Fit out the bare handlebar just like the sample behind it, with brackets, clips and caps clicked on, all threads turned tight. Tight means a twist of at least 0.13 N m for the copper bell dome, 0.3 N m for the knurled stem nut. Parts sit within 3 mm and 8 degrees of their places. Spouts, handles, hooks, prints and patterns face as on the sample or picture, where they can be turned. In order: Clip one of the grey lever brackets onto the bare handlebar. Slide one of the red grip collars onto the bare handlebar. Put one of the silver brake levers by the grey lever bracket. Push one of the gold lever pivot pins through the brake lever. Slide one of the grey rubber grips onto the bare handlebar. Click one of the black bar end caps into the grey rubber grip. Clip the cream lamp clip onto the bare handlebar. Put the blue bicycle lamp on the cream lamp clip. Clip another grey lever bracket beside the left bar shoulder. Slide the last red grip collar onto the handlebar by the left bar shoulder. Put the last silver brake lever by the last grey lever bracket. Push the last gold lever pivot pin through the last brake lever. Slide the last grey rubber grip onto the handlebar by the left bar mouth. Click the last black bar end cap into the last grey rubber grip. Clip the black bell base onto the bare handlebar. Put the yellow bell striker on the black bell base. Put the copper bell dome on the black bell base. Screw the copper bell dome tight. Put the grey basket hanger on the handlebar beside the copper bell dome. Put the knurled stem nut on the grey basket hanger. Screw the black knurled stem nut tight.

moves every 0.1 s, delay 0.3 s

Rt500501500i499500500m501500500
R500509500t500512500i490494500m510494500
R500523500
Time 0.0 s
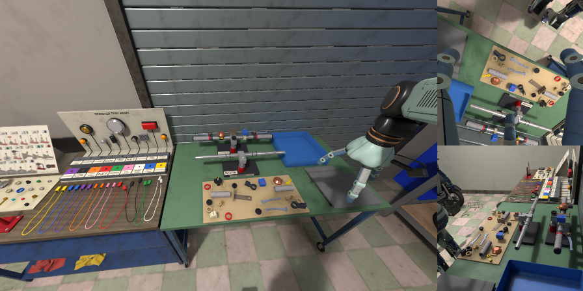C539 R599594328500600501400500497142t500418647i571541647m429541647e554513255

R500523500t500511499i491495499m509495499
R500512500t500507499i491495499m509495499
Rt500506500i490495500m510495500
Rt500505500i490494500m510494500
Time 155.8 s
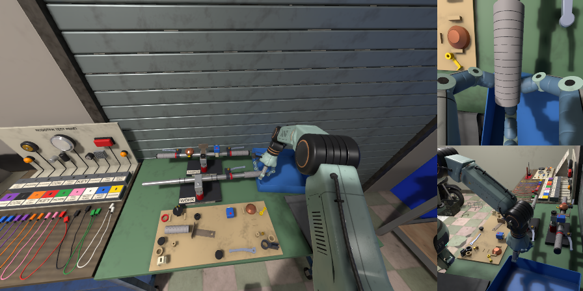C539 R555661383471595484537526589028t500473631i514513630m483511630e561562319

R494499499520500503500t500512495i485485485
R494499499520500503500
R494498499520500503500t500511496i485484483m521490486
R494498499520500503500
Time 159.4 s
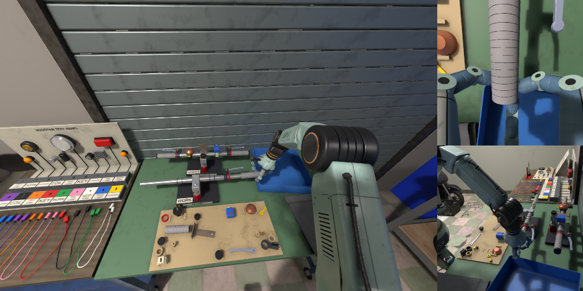C539 R552661383470595497537514592025t500471635i515510627m488510627e559553313

R500498500t500499501i501500500m499500500
R502498500t500498502i501501500m499501500
R509497501500500499500
R517497502500500495500m499501500
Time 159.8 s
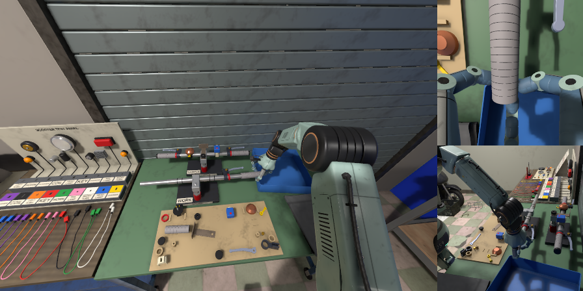C539 R552661383470595497537515592026t500470636i515510627m489510627e560553314

R516498502501500489500t500501500
R512499501501500485500
R510498501502500482500t500502499
R510498501502500483500t500502498i501500500m498501500
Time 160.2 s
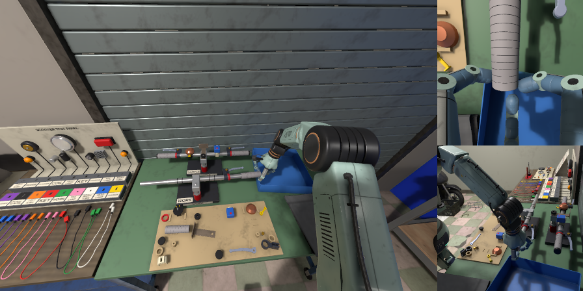C539 R557660384475597497538513592029t500468638i516511628m487511627e560553314

R506499501501500489500t500501496i507503503m491504503
Rt500502496i508503504m489504504
Rt500500497i508503504m490503504
Rm494501503
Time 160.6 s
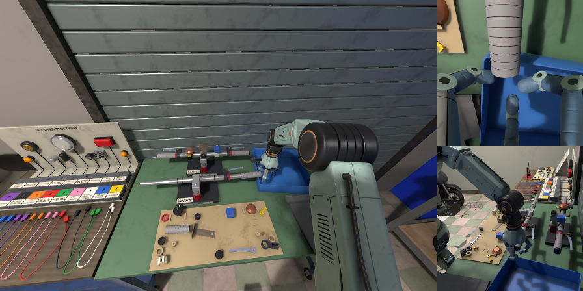C539 R562660385498600500539501592029t500470636i516511628m486511627e556550312

Rt500502500i496498502m503497502
R499500496500501500500t500508500i491495501m509494501
R497500493500502500500t500510500i490494501
R497500495t500504498i498498498m502498498
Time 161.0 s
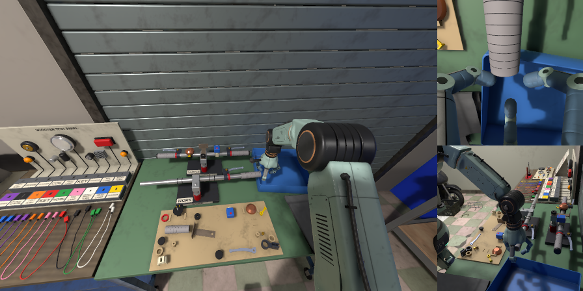C539 R562660385500600499539500592041t500471633i524514632m476515632e555550312

R497500498t500509495i490494492m510494493
Rt500502500i498499500m502499500
R498500500
R497499500t500499502i503502503m497502503
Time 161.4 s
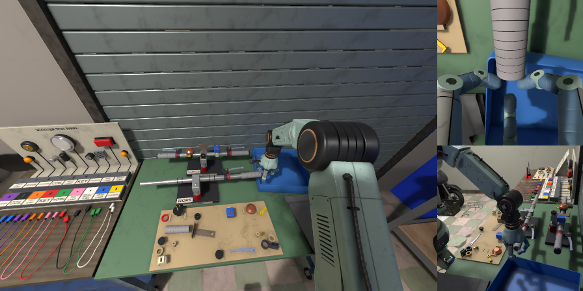C539 R561660383500600500541500591023t500479632i516509632m483510632e555549311

R497500499t500507497i491495495m509495495
R497500499t500502501i500500501m500500501
R496500500t500504498i494497497m506497497
R492500500t500498502i505503503m495502503
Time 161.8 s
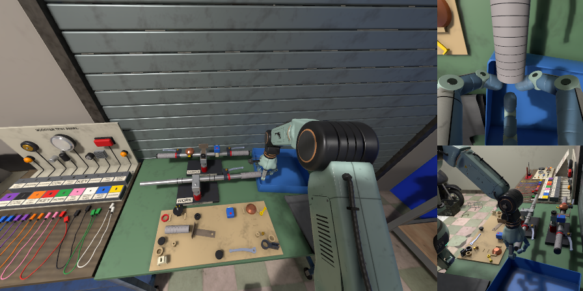C539 R560660383500600500541500591018t500482632i514508632m486508632e554549311

R488500499
R484500498t500497502i508502504
R480501499
R476501499t500495503i508500503
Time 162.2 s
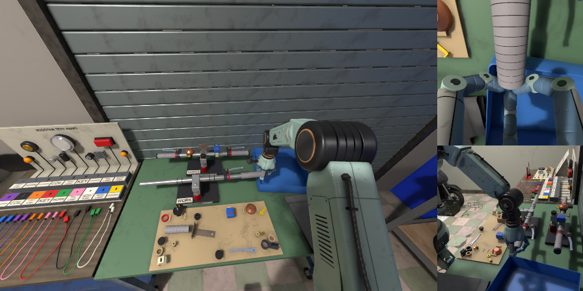C539 R558660382500600499541500591010t500486631i509508630m489506631e553548311

R474501499t500494504
R479500499t500493504i509497503
Rt500492504i509496503
Rt500491504
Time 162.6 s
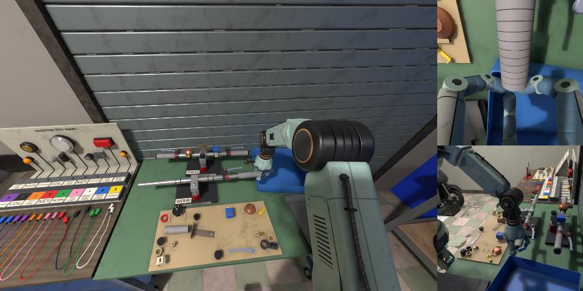C539 R553660382500600500541501591014t500488630i510513632m486508632e551548310

Rt500490504i510494502
Rt500491504i510494502
Rt500492504i510493502
Rt500498501i511491502
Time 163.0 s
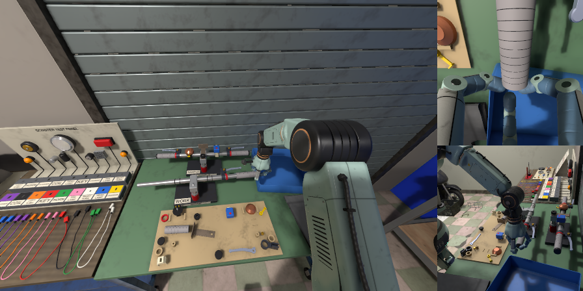C539 R551660382500600500541501591016t500485632i511513632m486508632e550548310

Rt500504498i512490502
Rt500506497i513490502
Rt500505498i513489502
Ri513489502
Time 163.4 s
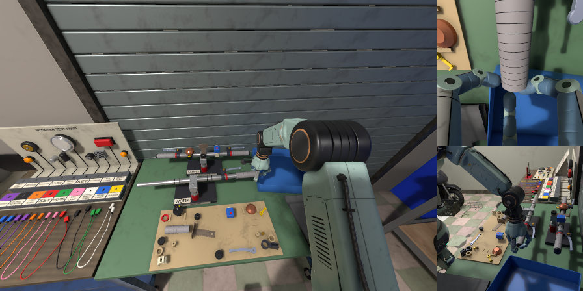C539 R550660382500600500542500591021t500478635i510514632m486508632e550548310

Rt500504498i513488502
Ri514488502
Rt500504498i514487501
Rt500504498i514487501
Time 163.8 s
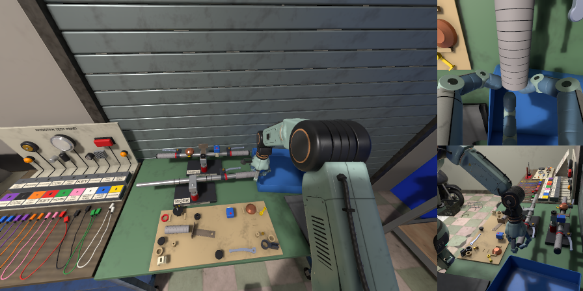C539 R550660382500600500542500591019t500481634i512512632m486508632e550548310

Ri514486501
Ri514486501
hold
Ri513487500
hold
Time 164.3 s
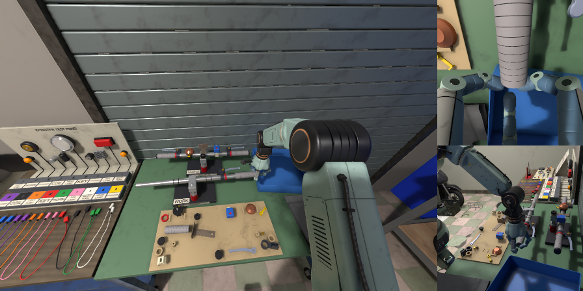C539 R550660382500600500542500591016t500484632i514510633m486508632e550548310

Rt500499500
Rt500498501
Ri512490501
hold
